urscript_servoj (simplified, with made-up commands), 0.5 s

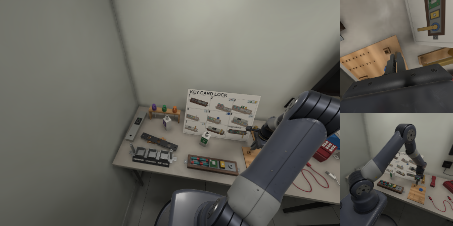R joints 33 56 79 0 45 61, 484 -272 45, 1 0 -100, 100 -6 1, 6. Torso joints 503. Base. Camera 19 166 768, 67 12 -73, 17 -98 0
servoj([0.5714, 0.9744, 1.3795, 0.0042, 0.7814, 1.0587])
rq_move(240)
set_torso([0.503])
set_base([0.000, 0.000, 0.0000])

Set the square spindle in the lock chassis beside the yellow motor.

servoj([0.5725, 0.9169, 1.3838, 0.0040, 0.8345, 1.0578])
rq_move(254)
set_base([0.000, 0.000, -0.0001])
